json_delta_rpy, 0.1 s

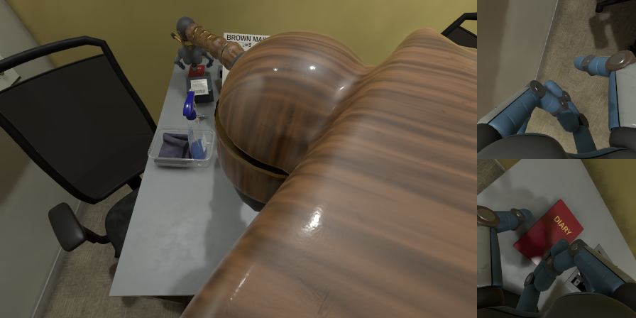R 714 -958 51, 26 -42 -87, -85 -52 0, 110, tips 0 -65 179, -25 0 113, 0 65 179, 14 0 154. L 559 284 19, 53 0 -85, -4 -100 -2, 107, tips 0 52 179, -26 0 113, 0 -74 179, 14 0 154. Base. Head -66 54. Camera 65 -71 698, 24 -53 -81, -91 -41 0

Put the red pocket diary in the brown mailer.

{"right": {"position": {"x": 0.5, "y": -1.0, "z": -6.8}}}
